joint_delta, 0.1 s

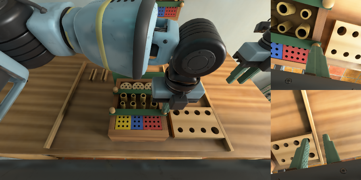R joints 151 65 -111 114 105 -92 47, 445 -340 165, 1 0 -100, -2 -100 0, 28. L joints 131 -2 -90 100 102 -87 101, 357 -96 127, 0 0 -100, -1 -100 0, 0. Torso joints 382. Base. Head 0 53. Camera 196 1 436, 60 0 -80, 0 -100 0

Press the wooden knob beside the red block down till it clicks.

R500500500497501499498500 L496498494499497502499500 B500500500
